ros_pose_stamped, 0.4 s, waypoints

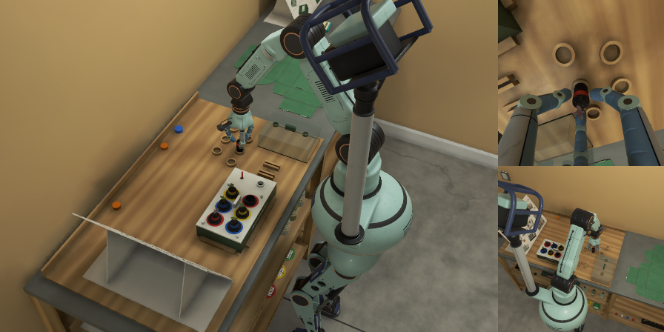R 430 -60 931, 1 0 -100, 59 -80 1, 33, tips 0 -24 147, 21 12 147, -21 12 147. Base. Camera -213 1238 2313, 29 -63 -72, -90 -44 2
pose: {position: {x: 0.4304, y: -0.0599, z: 0.9305}, orientation: {x: 0.950, y: 0.313, z: 0.004, w: 0.001}}
gripper: {position: 0.0326}
thumb: {thumb_x: 0.0000, thumb_y: -0.0245, thumb_z: 0.1466}
index: {index_x: 0.0209, index_y: 0.0118, index_z: 0.1466}
middle: {middle_x: -0.0211, middle_y: 0.0121, middle_z: 0.1469}
base: {forward: 0.0000, left: 0.0000, turn_left: 0.000}

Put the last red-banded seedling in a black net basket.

pose: {position: {x: 0.4304, y: -0.0599, z: 0.9306}, orientation: {x: 0.950, y: 0.313, z: 0.004, w: 0.001}}
gripper: {position: 0.0084}
thumb: {thumb_x: 0.0000, thumb_y: -0.0169, thumb_z: 0.1467}
index: {index_x: 0.0147, index_y: 0.0082, index_z: 0.1468}
middle: {middle_x: -0.0134, middle_y: 0.0075, middle_z: 0.1469}
base: {forward: 0.0000, left: 0.0002, turn_left: 0.000}
